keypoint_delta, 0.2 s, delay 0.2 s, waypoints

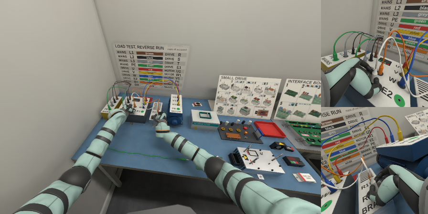R -23 537 536, -62 40 68, 74 -1 68, 1, tips 16 30 89, 15 48 92, 6 38 52. L -180 508 556, 59 59 55, 70 -2 -72, 0, tips 16 -30 89, 15 -49 91, 6 -38 53. Base. Head -7 36. Camera 603, 1 66 75, 100 -1 0

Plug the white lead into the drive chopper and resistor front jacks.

R502514501501499503495499497t502521486i505480484m500500500 L499513501496502501502502495t502481489i505521484m500501500 B499500500
